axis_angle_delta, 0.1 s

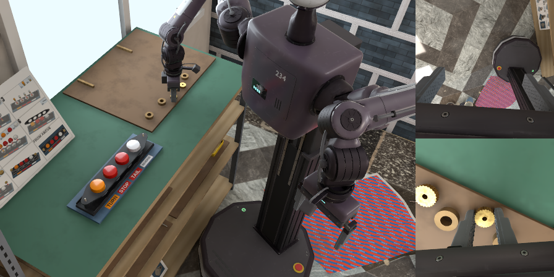R 126 -481 23, 0 0 -100, 56 83 0, 26. L 340 382 409, 0 0 -100, 0 -100 0, 110. Base. Camera 889 632 1247, -44 -51 -74, -79 61 5

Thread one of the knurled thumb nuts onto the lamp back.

right position: 0.0 0.0 0.3; gripper: 2.0
left position: 0.0 0.0 0.0
base: 0.0 0.0 0.0
